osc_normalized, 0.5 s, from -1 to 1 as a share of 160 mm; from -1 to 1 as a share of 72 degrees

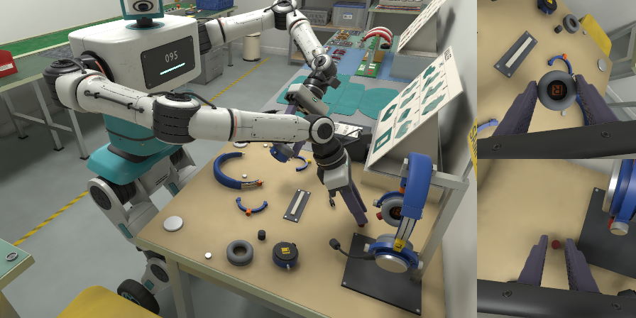R 706 6 38, 51 14 -85, 27 -96 0, 28. L 471 67 125, -7 -75 -66, -54 -53 65, 61. Base. Camera 746 -636 592, -43 71 -56, 86 52 -1

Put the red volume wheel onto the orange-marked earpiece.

[0.057, 0.014, -0.102, 0.000, 0.000, 0.000, 1.00, -0.002, -0.001, 0.002, -0.003, 0.006, 0.001, 0.31, 0.000, 0.000, 0.000]
